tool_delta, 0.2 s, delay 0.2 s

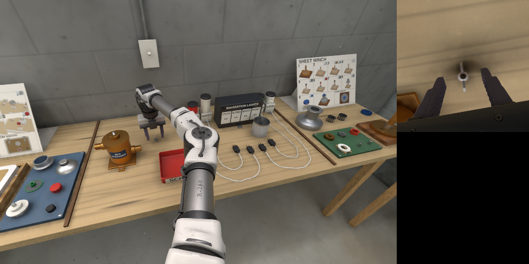R -204 546 637, 0 100 1, 95 0 30, 56. Base. Head -18 39. Camera 576, 0 63 77, 100 0 0

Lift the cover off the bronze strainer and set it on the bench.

R500496432500524495500 B500500500
